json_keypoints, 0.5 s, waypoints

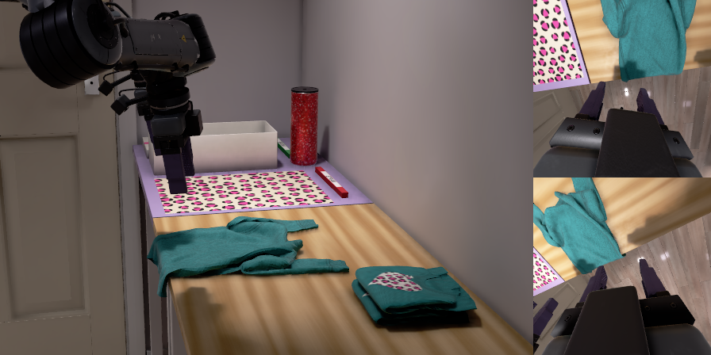R 219 -59 202, 12 12 -98, -14 -98 -14, 60. L 175 186 200, 20 3 -98, -17 -98 -7, 59. Base. Camera 298 -1395 595, 5 96 -28, 100 -5 1
{"right": {"points": [204.3, -74.1, 319.9, 224.2, -20.1, 207.4, 213.4, -98.4, 196.2]}, "left": {"points": [150.9, 182.1, 317.6, 168.0, 147.6, 197.4, 181.1, 224.8, 202.7]}, "base": [0.0, 0.0, 0.000]}

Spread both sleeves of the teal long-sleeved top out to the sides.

{"right": {"points": [224.0, -56.6, 338.3, 234.2, -4.7, 223.4, 232.2, -84.1, 215.2]}, "left": {"points": [174.4, 183.2, 333.7, 187.7, 145.9, 213.3, 192.2, 227.3, 216.2]}, "base": [0.0, 0.1, 0.000]}
